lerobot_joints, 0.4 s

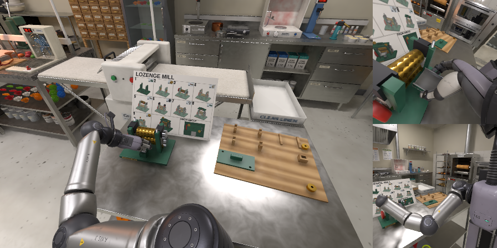R joints 63 -6 -112 85 74 -92 114, 349 -511 87, -2 -49 -87, -100 1 1, 55, tips 13 5 105, 20 73 105, 5 73 106, -8 36 47. Torso joints 720. Base. Head -78 40. Camera 69 -85 602, 16 -75 -64, -98 -21 0
{"j1.pos": 63.0, "j2.pos": -6.3, "j3.pos": -112.2, "j4.pos": 84.9, "j5.pos": 74.1, "j6.pos": -91.8, "j7.pos": 114.3, "grip.pos": 69, "thumb_x.pos": 13.0, "thumb_y.pos": 5.0, "thumb_z.pos": 104.6, "index_x.pos": 19.9, "index_y.pos": 72.9, "index_z.pos": 105.3, "middle_x.pos": 5.4, "middle_y.pos": 72.9, "middle_z.pos": 105.7, "ring_x.pos": -8.4, "ring_y.pos": 36.2, "ring_z.pos": 46.9, "t1.pos": 719.8, "forward.pos": 0.0, "left.pos": 0.0, "turn_left.pos": 0.0, "pan.pos": -77.9, "tilt.pos": 40.0}

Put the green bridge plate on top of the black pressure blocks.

{"j1.pos": 62.9, "j2.pos": -6.3, "j3.pos": -112.2, "j4.pos": 84.9, "j5.pos": 74.1, "j6.pos": -91.8, "j7.pos": 114.4, "grip.pos": 82, "thumb_x.pos": 13.0, "thumb_y.pos": 0.5, "thumb_z.pos": 104.6, "index_x.pos": 19.9, "index_y.pos": 78.5, "index_z.pos": 105.4, "middle_x.pos": 5.5, "middle_y.pos": 79.0, "middle_z.pos": 105.7, "ring_x.pos": -8.4, "ring_y.pos": 34.0, "ring_z.pos": 52.7, "t1.pos": 719.8, "forward.pos": -0.2, "left.pos": 0.0, "turn_left.pos": 0.0, "pan.pos": -77.9, "tilt.pos": 40.0}
